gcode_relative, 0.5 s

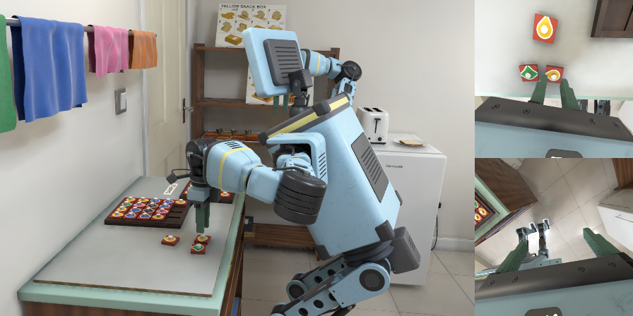R 311 -300 1133, 0 0 -100, 0 -100 0, 110. L 245 465 917, 0 0 -100, 17 -99 0, 26. Base. Camera -266 1342 1392, 41 -87 -27, -90 -43 3

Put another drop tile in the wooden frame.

T2 G91 G1 X1.4 Y0.0 Z-24.0 A0.0 B0.0 C0.0 S18.4
